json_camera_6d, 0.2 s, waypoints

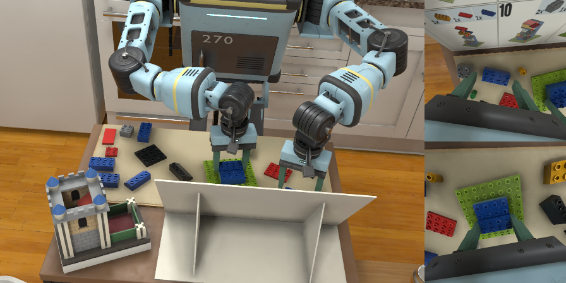R 47 63 1337, -5 76 65, -99 6 -15, 62. L 214 114 1263, -5 76 64, -93 -26 24, 77. Base. Camera 956, 5 -76 -65
{"right": {"position": [0.047, 0.063, 1.337], "rotation": [0.154, 0.649, -0.745, -0.987, 0.063, -0.148], "gripper": 0.062}, "left": {"position": [0.214, 0.114, 1.263], "rotation": [-0.357, 0.589, -0.725, -0.933, -0.264, 0.244], "gripper": 0.077}, "base": [0.000, 0.000, 0.000]}

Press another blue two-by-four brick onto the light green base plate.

{"right": {"position": [0.047, 0.064, 1.338], "rotation": [0.154, 0.653, -0.741, -0.987, 0.064, -0.148], "gripper": 0.053}, "left": {"position": [0.214, 0.114, 1.263], "rotation": [-0.357, 0.589, -0.725, -0.933, -0.264, 0.244], "gripper": 0.077}, "base": [0.000, 0.000, 0.000]}
